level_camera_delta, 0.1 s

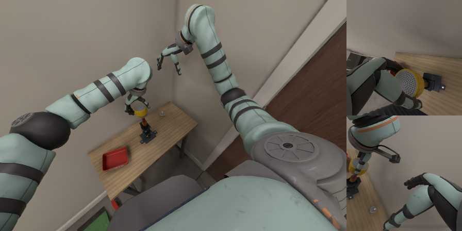R -12 272 470, 0 100 0, -91 0 42, 81, tips 13 -10 103, 18 89 104, 3 90 105. L -145 408 361, 30 95 6, 93 -31 17, 68, tips 13 1 104, 18 -80 105, 4 -80 105. Base. Camera 1445, 2 78 62, 100 -2 0

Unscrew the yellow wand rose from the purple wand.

R500500500t500500500 L500500500500500500488t500492500i500508500m500507500 B500500500
